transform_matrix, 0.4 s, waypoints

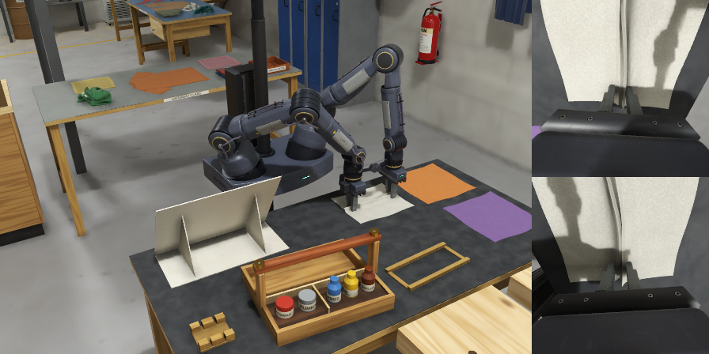R 315 177 13, 0 0 -100, 100 -9 0, 20. L 330 363 14, 0 0 -100, -100 9 0, 19. Base. Camera 1599 -920 1060, -76 43 -48, 51 86 -4
right matrix: 0.088 0.996 0.000 0.315 0.996 -0.088 0.005 0.177 0.005 0.000 -1.000 0.013; gripper: 0.020
left matrix: -0.088 -0.996 0.004 0.330 -0.996 0.088 0.003 0.363 -0.003 -0.004 -1.000 0.014; gripper: 0.019
base: 0.000 0.000 0.000

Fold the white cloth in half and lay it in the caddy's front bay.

right matrix: 0.087 0.996 -0.001 0.316 0.996 -0.087 0.002 0.176 0.002 -0.001 -1.000 0.010; gripper: 0.015
left matrix: -0.088 -0.996 0.002 0.329 -0.996 0.088 0.003 0.363 -0.003 -0.001 -1.000 0.012; gripper: 0.013
